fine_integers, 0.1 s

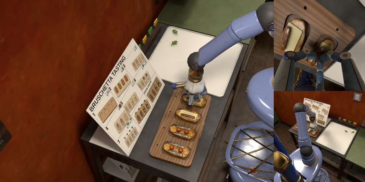R 435 199 47, 0 0 -100, 8 -100 0, 8, tips 0 -15 132, 7 7 130, -7 7 130. Base. Camera 186 1116 1309, 31 -54 -78, -90 -43 -7
43496,19914,4686,31376,1203,-63,758,0,-1537,13151,743,661,13029,-747,673,13009,0,0,0

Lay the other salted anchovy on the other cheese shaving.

43444,19844,4070,31427,1261,-9,0,0,-1141,12933,570,350,12747,-496,326,12752,4,-3,1
